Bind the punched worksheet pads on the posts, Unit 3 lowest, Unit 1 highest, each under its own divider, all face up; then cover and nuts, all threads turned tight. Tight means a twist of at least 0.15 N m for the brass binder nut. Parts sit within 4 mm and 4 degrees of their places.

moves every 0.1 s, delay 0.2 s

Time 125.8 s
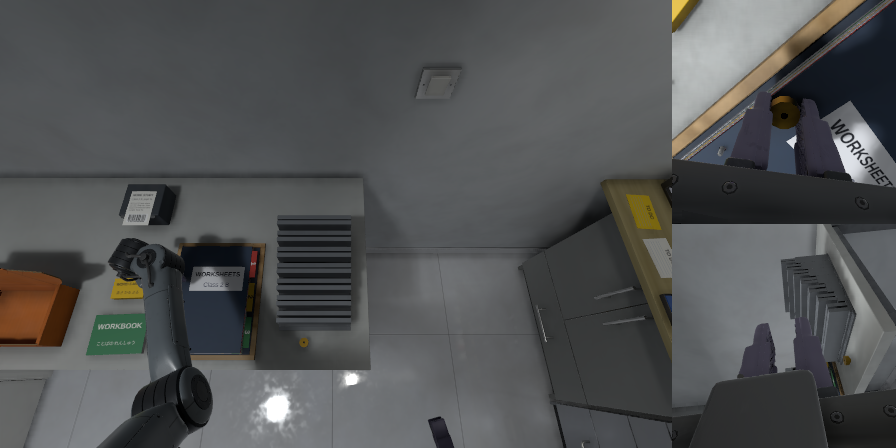C565 R552691228475503597510599500020e604621160 L388719307500600500577500564023e435645238 E500566

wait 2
L500502500
L500503500500504500500
L500502500500523500500
L500501499500543500500
L500501499500552500500
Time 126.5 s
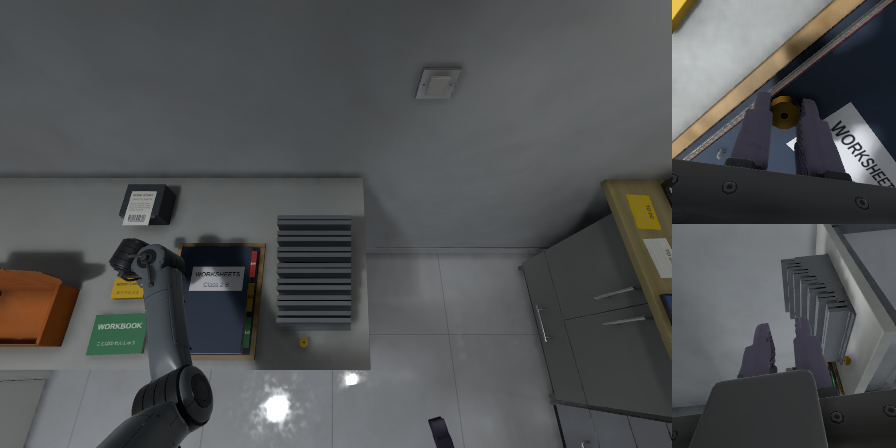C565 R552691228475503597510599500020e604621160 L388720307500600500578500562023e435645239 E500566

L500501500500555500500
L500501500499555500500
L500501500499555500500
L500501500500555500500
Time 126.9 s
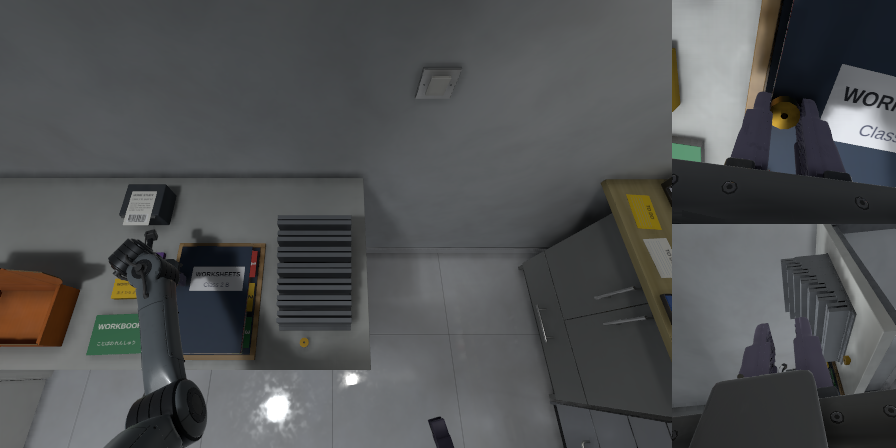C565 R552691228475503597510599500020e604621160 L387720307500600501600500494023e432647233 E500566

L501501500500554500500
L501501500500554500500
L501501500500554500500e487499494
L500501499500554500500
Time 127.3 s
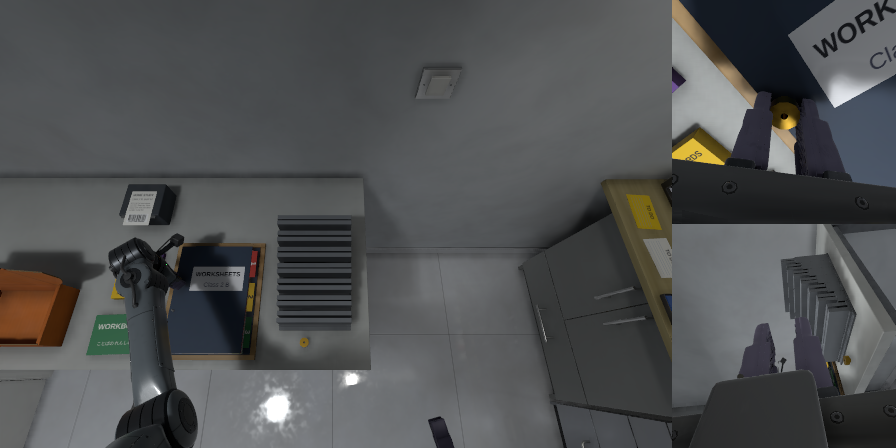C565 R552691228475503597510599500020e604621160 L387720308500600500563500422023e429647229 E500566

L500501499500554500500
L500501499500553500500
L501501499500554500500
L501501499500554500500
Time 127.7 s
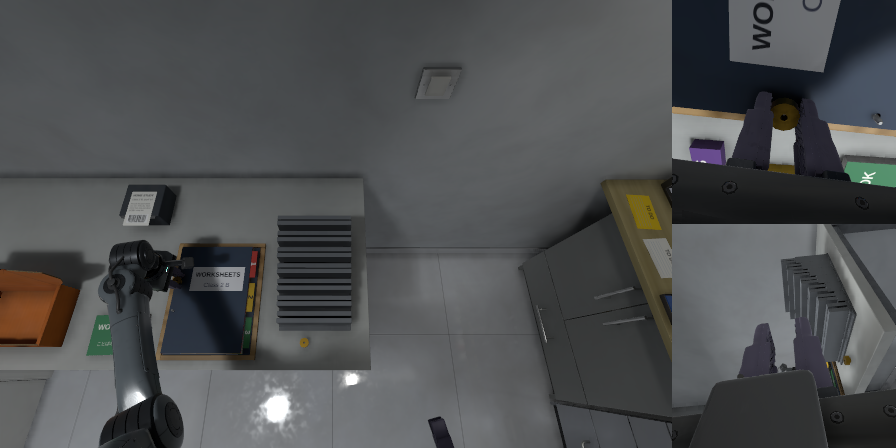C565 R552691228475503597510599500020e604622160 L387721308500600500494500400022e423647228 E500566

L501501499500554500500
L501501499500553500500
L501501499500553500500e474491505
L501501499500554500500
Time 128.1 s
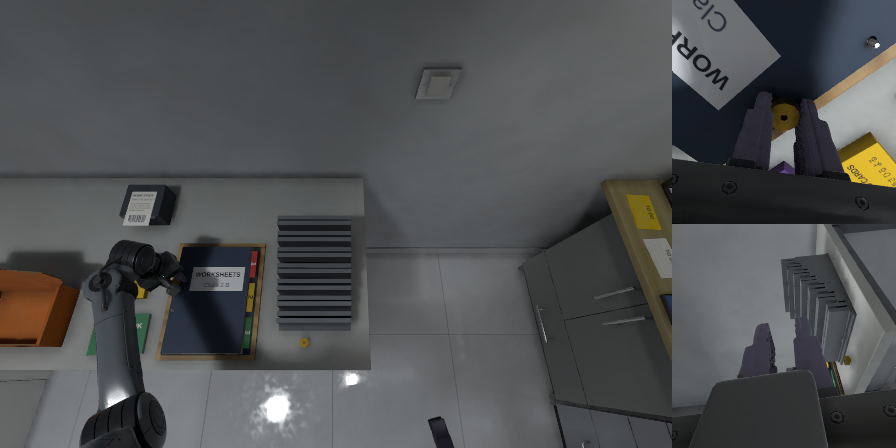C565 R552691228475503597510599500020e604622160 L387721308500600500416500445022e417645229 E500566

L501501499500554500500
L501501499500554500500
L501501499500554500500
L501501499500553500500
